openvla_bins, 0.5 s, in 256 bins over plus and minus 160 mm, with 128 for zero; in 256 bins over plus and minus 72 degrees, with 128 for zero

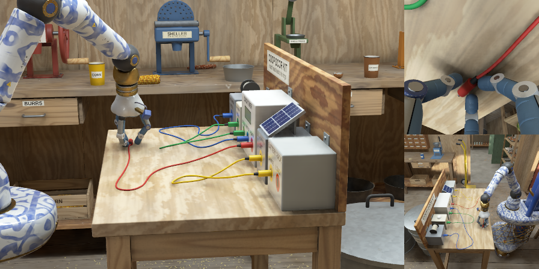R -207 17 1907, -1 89 46, -98 7 -16, 24, tips 0 -22 146, 14 10 143, -17 10 146. Base. Camera 474, -1 -97 -23

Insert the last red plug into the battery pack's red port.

128 130 128 128 128 128 0 128 143 121 113 119 119 141 119 120 128 128 128
